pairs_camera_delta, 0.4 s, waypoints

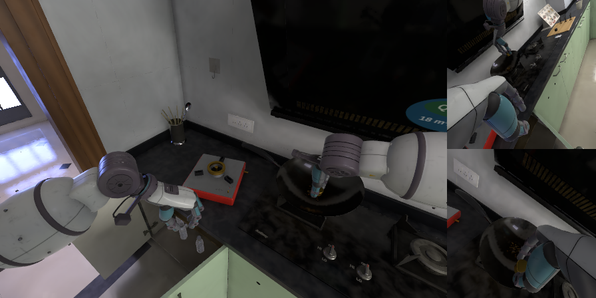R 324 133 672, 0 81 58, 56 -48 68, 30, tips 21 30 153, 30 79 154, 6 81 154. L -120 224 581, 0 81 59, -94 20 -28, 24, tips 22 -36 153, 30 -80 155, 6 -81 154. Base. Head 4 36. Camera 1546, 0 -81 -59

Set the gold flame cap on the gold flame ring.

R: position x=-117 y=-40 z=+80 rotation rx=+0.5 ry=-2.5 rz=-2.1 grip=-15 thumb thumb_x=+1 thumb_y=+12 thumb_z=-3 index index_x=+0 index_y=-7 index_z=-2 middle middle_x=+0 middle_y=-4 middle_z=-2 | L: position x=+0 y=-1 z=+0 rotation rx=+0.1 ry=+0.1 rz=-0.2 grip=+1 thumb thumb_x=+0 thumb_y=+0 thumb_z=+0 index index_x=+0 index_y=+0 index_z=+0 middle middle_x=+0 middle_y=+0 middle_z=+0 | base forward=+0 left=+0 turn_left=+0.0
